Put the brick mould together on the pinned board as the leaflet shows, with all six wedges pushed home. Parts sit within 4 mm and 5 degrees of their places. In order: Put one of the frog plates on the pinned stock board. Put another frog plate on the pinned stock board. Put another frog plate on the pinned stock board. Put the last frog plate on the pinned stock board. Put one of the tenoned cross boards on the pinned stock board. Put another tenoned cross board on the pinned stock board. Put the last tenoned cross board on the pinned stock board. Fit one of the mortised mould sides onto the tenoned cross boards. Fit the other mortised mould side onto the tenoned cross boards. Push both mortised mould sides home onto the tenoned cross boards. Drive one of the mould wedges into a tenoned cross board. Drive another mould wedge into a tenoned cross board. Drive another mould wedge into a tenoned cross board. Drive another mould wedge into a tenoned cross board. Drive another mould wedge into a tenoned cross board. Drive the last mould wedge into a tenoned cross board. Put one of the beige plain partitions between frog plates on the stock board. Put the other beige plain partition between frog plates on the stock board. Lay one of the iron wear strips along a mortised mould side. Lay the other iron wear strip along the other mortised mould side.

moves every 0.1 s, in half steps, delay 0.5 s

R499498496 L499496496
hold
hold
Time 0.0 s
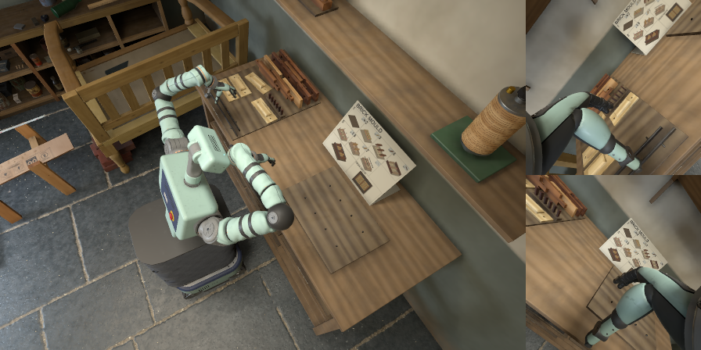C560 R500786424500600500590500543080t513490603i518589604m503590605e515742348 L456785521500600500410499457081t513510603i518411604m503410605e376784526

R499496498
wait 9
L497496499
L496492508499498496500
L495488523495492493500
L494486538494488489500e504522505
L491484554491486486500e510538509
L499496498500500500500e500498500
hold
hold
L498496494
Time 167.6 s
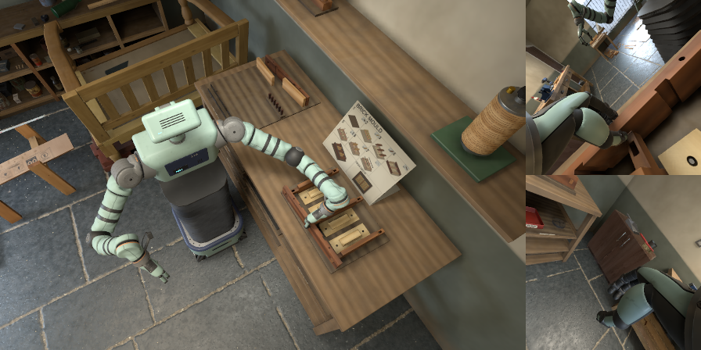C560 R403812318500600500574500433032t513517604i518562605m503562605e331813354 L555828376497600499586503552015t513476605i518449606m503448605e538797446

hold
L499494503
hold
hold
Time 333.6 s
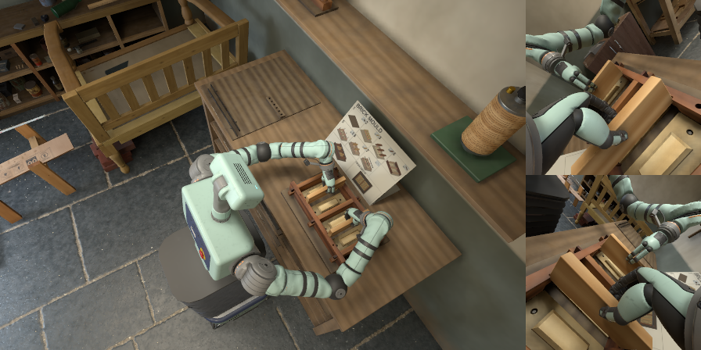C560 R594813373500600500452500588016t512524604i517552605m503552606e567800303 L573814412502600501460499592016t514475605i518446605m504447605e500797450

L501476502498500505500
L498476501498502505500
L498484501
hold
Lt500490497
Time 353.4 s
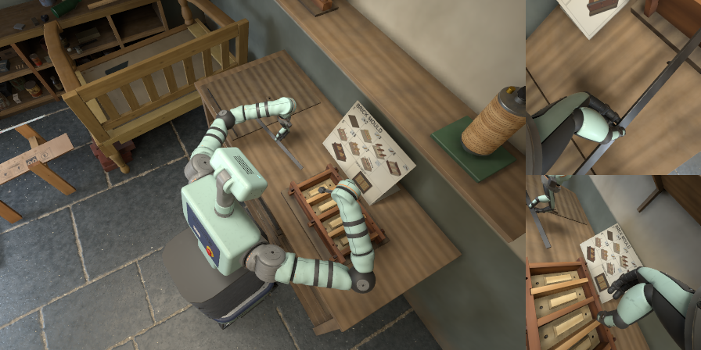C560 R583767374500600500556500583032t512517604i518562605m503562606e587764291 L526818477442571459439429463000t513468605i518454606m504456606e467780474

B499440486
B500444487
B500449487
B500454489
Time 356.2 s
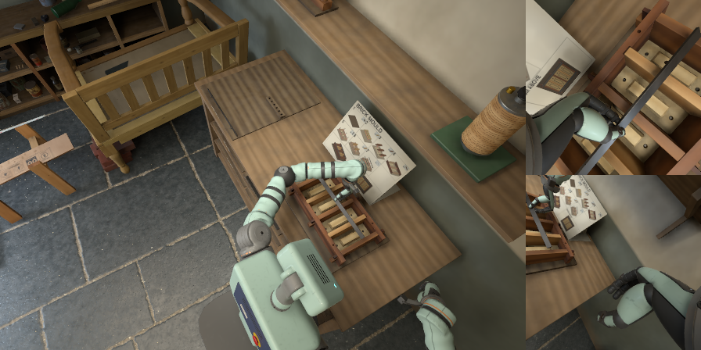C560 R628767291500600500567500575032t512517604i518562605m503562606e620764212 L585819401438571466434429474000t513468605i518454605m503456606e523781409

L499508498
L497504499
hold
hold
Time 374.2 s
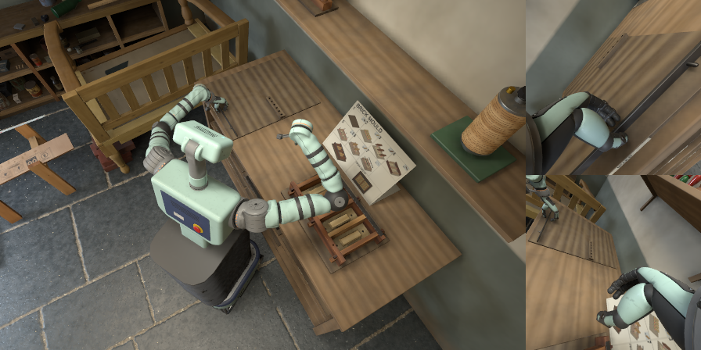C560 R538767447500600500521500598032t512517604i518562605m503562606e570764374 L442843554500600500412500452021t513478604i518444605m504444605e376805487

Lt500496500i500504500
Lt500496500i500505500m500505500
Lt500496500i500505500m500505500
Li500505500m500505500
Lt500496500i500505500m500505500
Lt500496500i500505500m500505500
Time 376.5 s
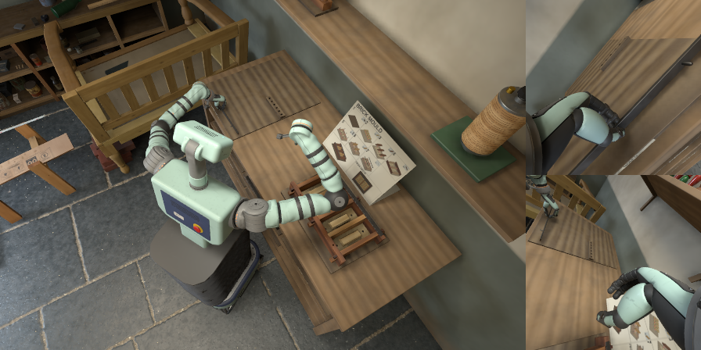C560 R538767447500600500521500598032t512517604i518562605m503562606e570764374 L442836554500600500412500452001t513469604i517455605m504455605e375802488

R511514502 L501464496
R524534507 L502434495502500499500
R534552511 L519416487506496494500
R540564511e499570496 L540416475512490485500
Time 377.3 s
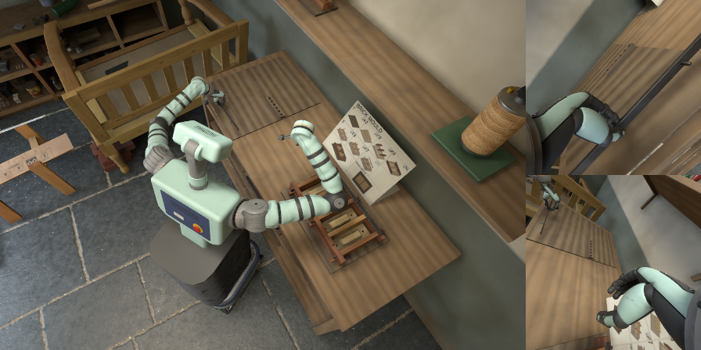C560 R541772449500600500520500598032t512517604i518562605m503562606e570771373 L443826553501600501412501452001t513469604i517455605m504455605e374797490

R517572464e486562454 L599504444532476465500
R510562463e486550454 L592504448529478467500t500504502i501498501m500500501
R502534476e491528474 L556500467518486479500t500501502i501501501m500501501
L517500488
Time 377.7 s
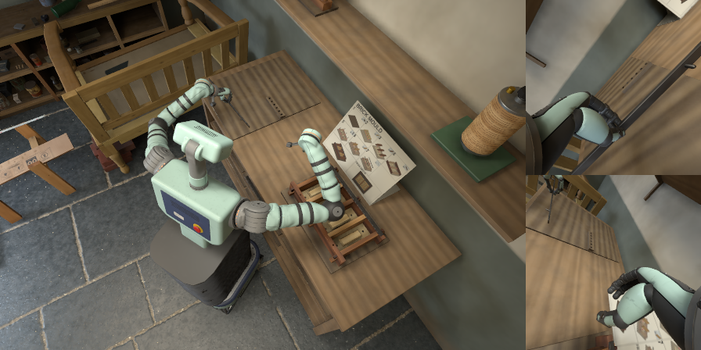C560 R550789450500600500520500598032t512517604i518562605m503562606e569787368 L460817546518596519423526442000t513465603i517457604m504457604e375806486

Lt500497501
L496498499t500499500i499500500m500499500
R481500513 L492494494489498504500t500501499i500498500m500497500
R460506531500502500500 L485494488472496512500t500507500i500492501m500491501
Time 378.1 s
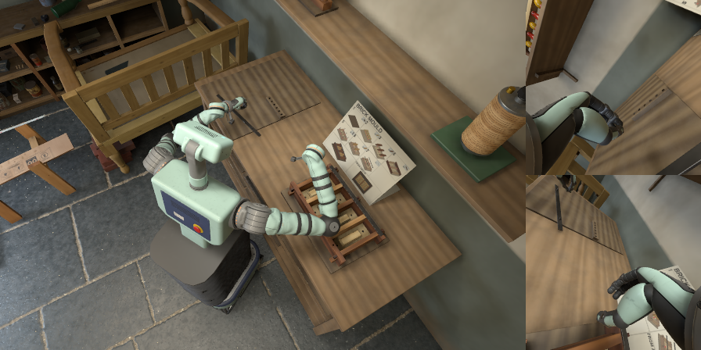C560 R554804443500600500520500598032t512517604i518562605m503562606e566798358 L481817535535583543443555440000t513466603i518456604m504458604e389823477

R438510554500506500500e491510571 L475496483458492519500t500512500i500486501m500486501
R422514568500506500500e484514593 L469496479449490524500t500512500i500487500m500486500
R413516573502506499500e476512600 L465498478444490526500
R412516576502508499500e466512601 L464498477442490529500
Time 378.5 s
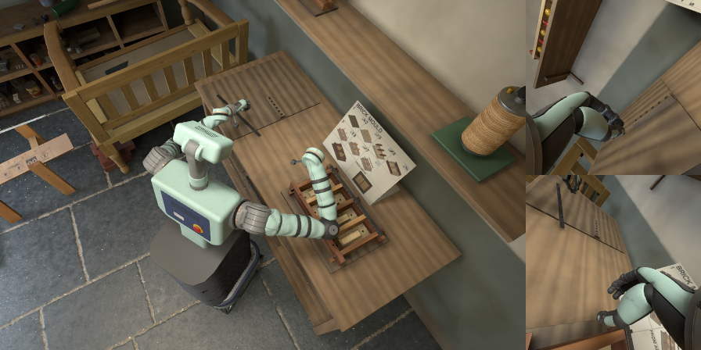C560 R553805443500600500521500598032t512517604i518562605m503562606e566798360 L481817535535583544444556439000t513466605i518456605m504458605e390823477

R410514576500508500500e457510602 L466496476442490529500t500502500
R410516574501506502500e450510598 L466498476440490528500e518444534
R411516574503506501500e443510590 L466500476440490528500
R415516570502506499500e436508584 L466498476444490526500
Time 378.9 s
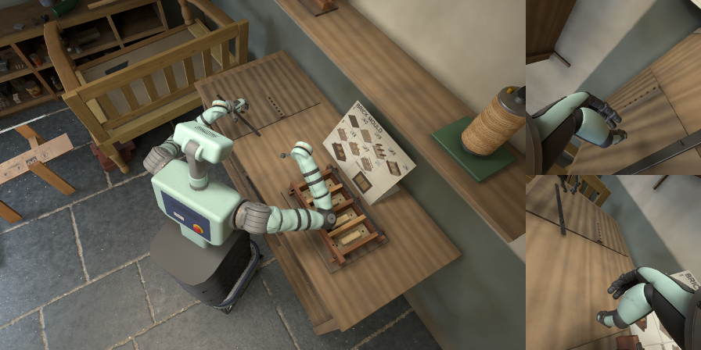C560 R539808456500600500524500597032t512517604i518562605m503562606e563799378 L475817530520597515442524422020t513477605i518444606m504444605e395817482

R423514563502506499500 L469498477447492525500
R433512556503504501500 L472500480453492523500
R448510544501504502500 L477498483464494517500
R460506531 L484498484472496512500e496462512
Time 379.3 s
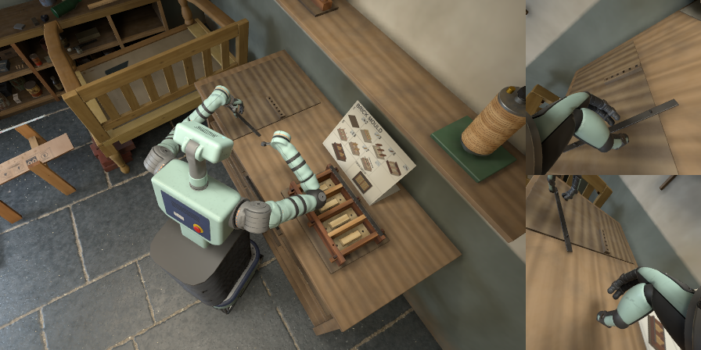C560 R520813473500600499530501595032t512517604i518562605m503562606e553800400 L467818523500596472449476418026t513480604i518442605m504441605e398806489

R476502517 L492498488483496506500e499474509
L496496495492498503500
hold
R501496497
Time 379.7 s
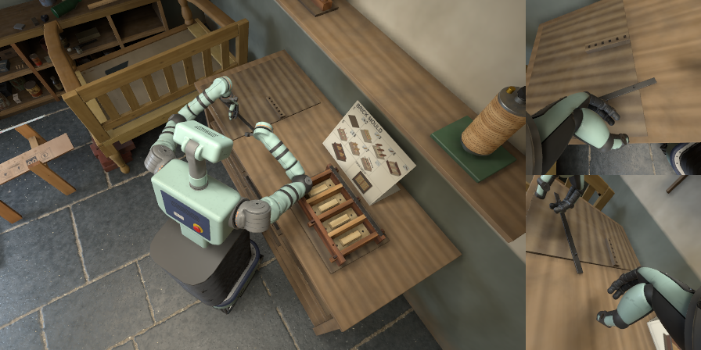C560 R504816487500600500534500594032t512517604i518562605m503562606e540800413 L460818518487578438462439431026t513480604i518442605m504441605e396794494

hold
hold
hold
hold
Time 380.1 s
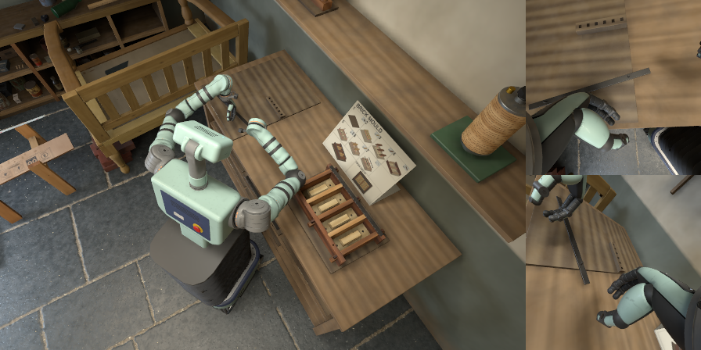C560 R500817490500600499534501594032t512517604i518562605m503562606e537800416 L458818517485570430466430437026t513480604i518442605m504441605e396790495

hold
L502498495
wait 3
B500503497
B501511491
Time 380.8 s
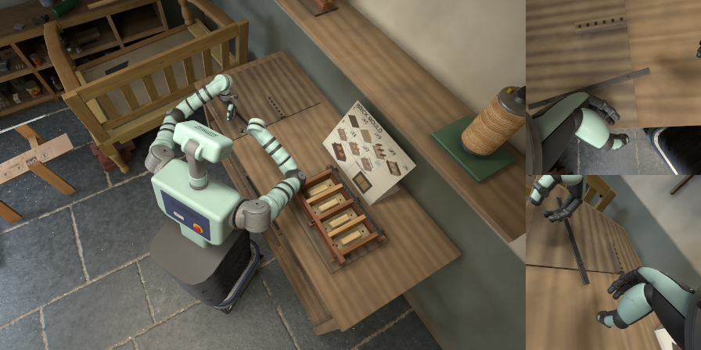C560 R500817490500600500534500594032t512517604i518562605m503562606e537800416 L459818517485570430466430437026t513480604i518442605m504441605e396791495

B503522483
B504532474
B505541466
B507549460
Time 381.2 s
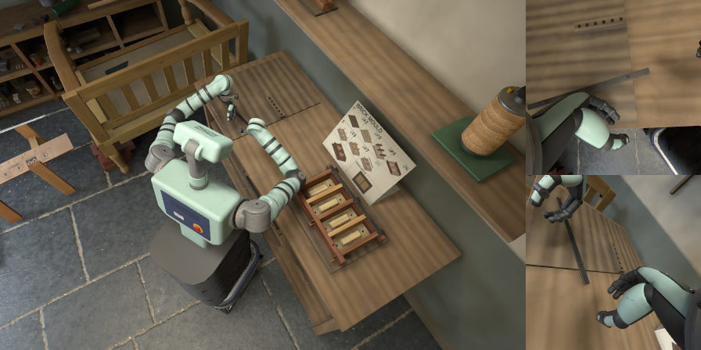C560 R500817490500600500534500594032t512517604i518562605m503562606e537800415 L459818517485570430466430437026t513480604i518442605m504441605e396791496

R497496499 B508555455
B509560451
B510564448
B510565446
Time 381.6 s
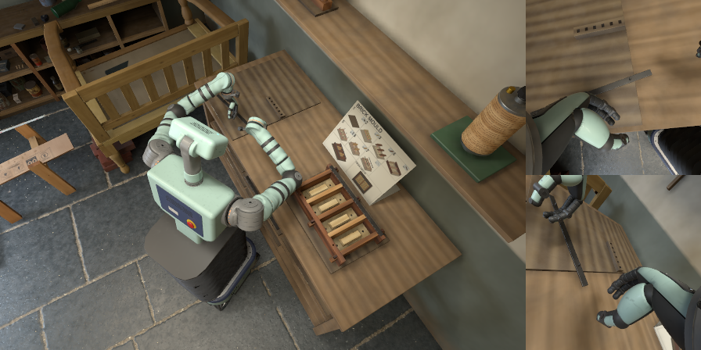C560 R499817493500600500541500591032t512517604i518562605m503562606e530800416 L460818523480570431461430440026t513480604i518442605m504441605e395791507

B510566446
B510564447
B510561449
B508556454
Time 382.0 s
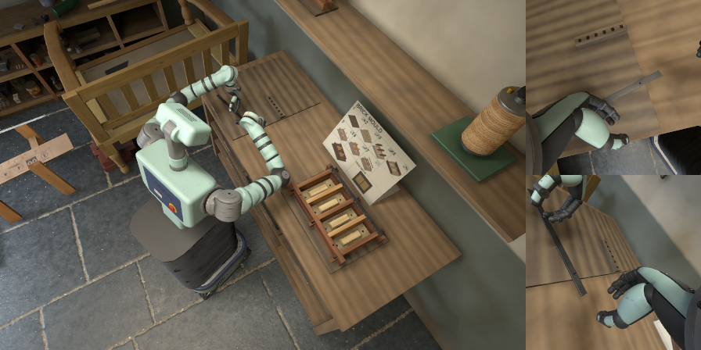C560 R496817500500600500554500584032t512517604i518562605m503562606e516800419 L462818535470570435453430447026t513480604i518442605m504441605e396791529

B507551459
B506543465
B505534472
B503525480
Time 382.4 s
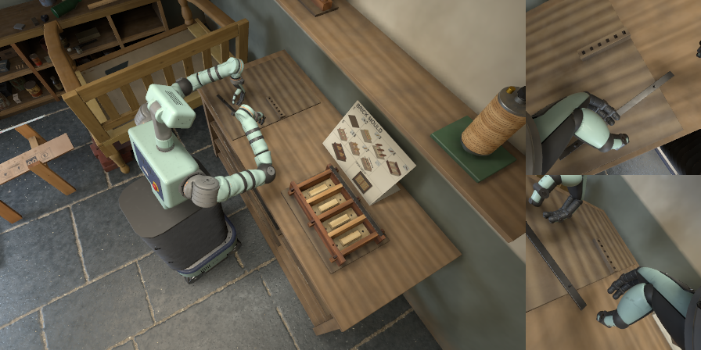C560 R494817508500600500567500574032t512517604i518562605m503562606e501800424 L467818548460570441444430455026t513480604i518442605m504441605e401791552

B502515488
hold
hold
R500524494 L497508491 B500500500
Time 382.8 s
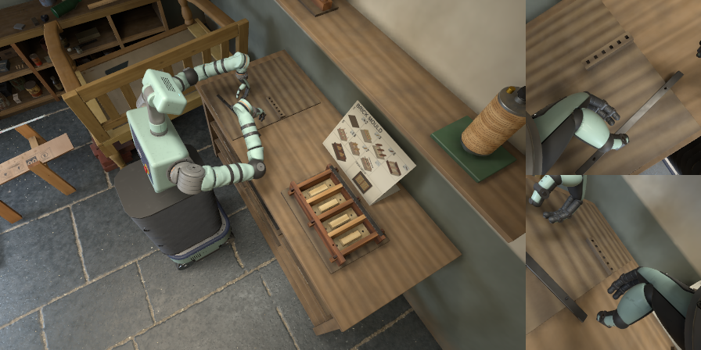C560 R494817514500600500575500566032t512517604i518562605m503562606e492800429 L471818557454570445440430462026t513480604i518442605m504441605e406791568

R499552496 L495524491
R497564499500502500500 L494530496
R499564496 L494528496
R498554494 L495522493
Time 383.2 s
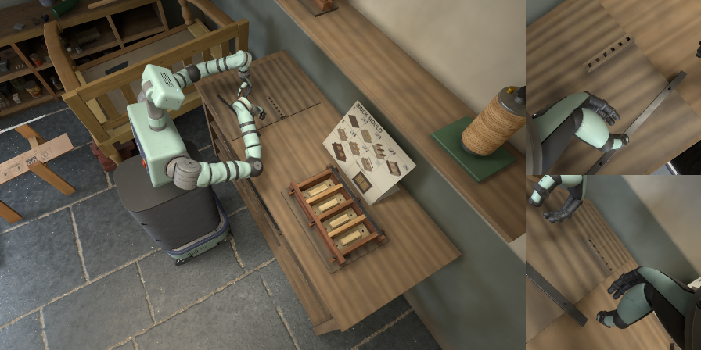C560 R495817515500600500577500564032t512517604i518562605m503562606e490800431 L472818558452570447439430463026t513480604i518442605m504441605e407791571

R498538494502500499500 L497516491
R501518496 L497506492
L499500496
R497498499
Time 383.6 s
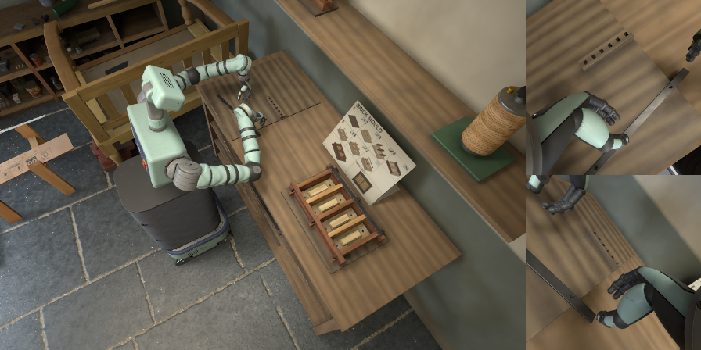C560 R495831514500600500577501564032t512517604i518562605m503562606e488807428 L472824557452570446439430463026t513480604i518442605m504441605e406795570

R497498499
hold
hold
R497514497
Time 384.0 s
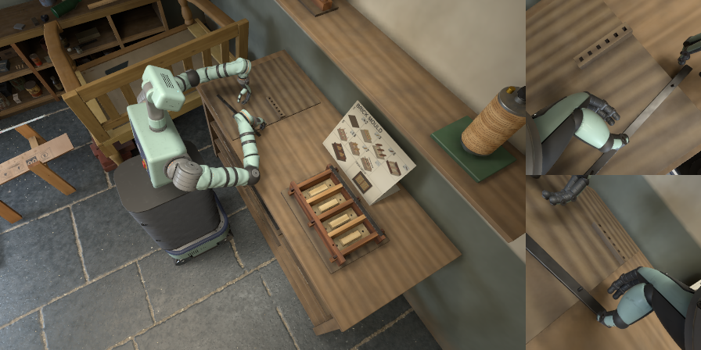C560 R495836514500600500577500564032t512517604i518562605m503562606e486810426 L471827556452570447439430463026t513480604i518442605m504441605e405797570

R497532497
R497534497500498500500
R497528497
R499516496
R499502498
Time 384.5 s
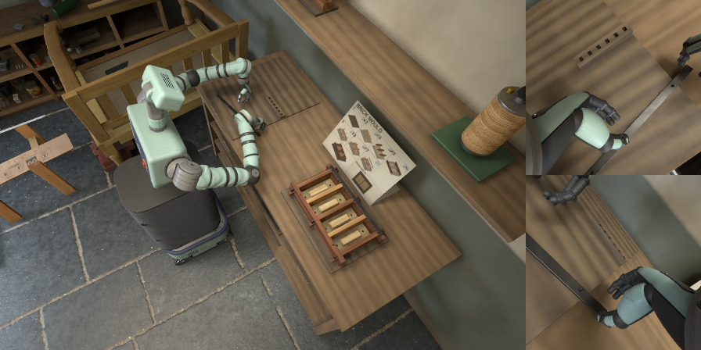C560 R495837514500600500577500564032t512517604i518562605m503562606e486811426 L471827556452570447439430463026t513480604i518442605m504441605e405797570

hold
hold
hold
Rt500503500i500498500m500497500
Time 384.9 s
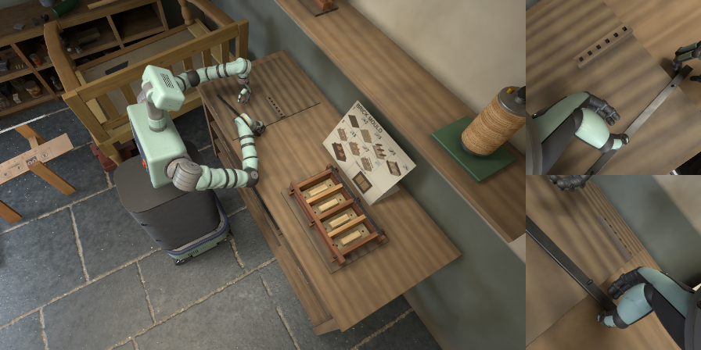C560 R494845514500600500577500564032t512517604i518562605m503562606e485813425 L471827556452570447439430463026t513480604i518442605m504441605e405797570

Rt500505500i500495500m500494500
Rt500505500
Rt500505500i500495500m500494500
Rt500504500i500495500m500494500
Rt500504500i500495500m500494500
Rt500504500i500495500m500494500
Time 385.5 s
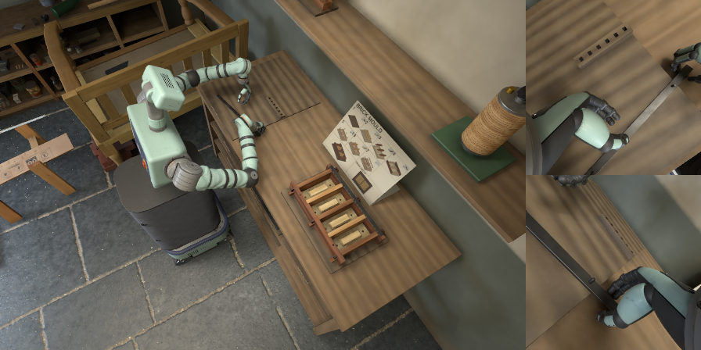C560 R495845514500600500577500564028t512519604i518560605m503559606e485813425 L471827556452570447439430463026t513480604i518442605m504441605e405797570

Rt501500500i500495500m500499499
Ri500495500
Rt500505499i499498500m500497499
Rt501512497i499496498m500494499
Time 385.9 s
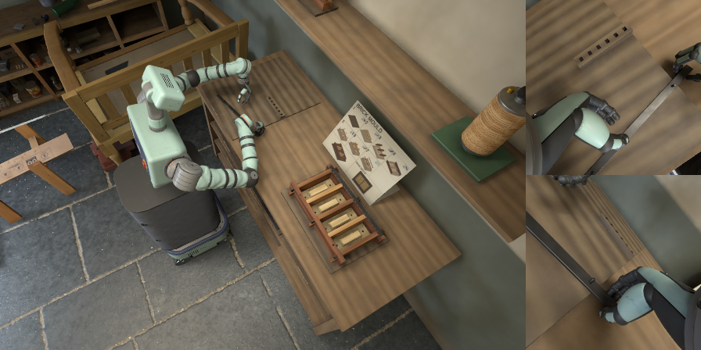C560 R495845514500600500577500564017t512524605i518554605m503553606e485813425 L471827556452570447439430463026t513480604i518442605m504441605e405797570

Rt501517495i499493497m501493498
Rt501517494i500492496
Rt501517495i500491497m501493497
Rt501511496
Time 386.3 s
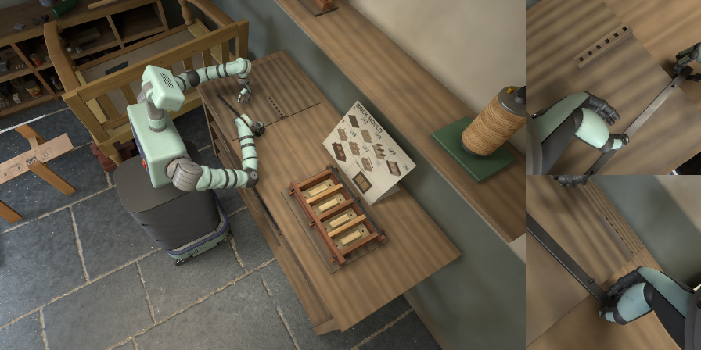C560 R495845514500600500577500564015t513523605i518551606m503551605e485813425 L471827556452570447439430463026t513480604i518442605m504441605e405797570

Rt500504499i499494498
Rt500504499i499493497
Rm500499500
Rt501506498i500493498
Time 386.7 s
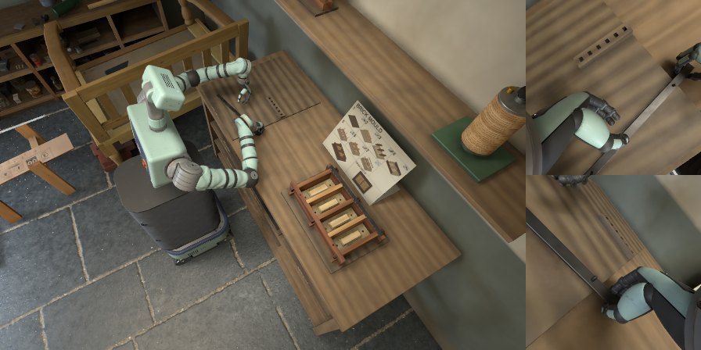C560 R495845514500600500577500564000t513534602i518547604m504545604e485813425 L471827556452570447439430463026t513480604i518442605m504441605e405797570

hold
R499494498t501507498
Rt500507498m500499500
hold
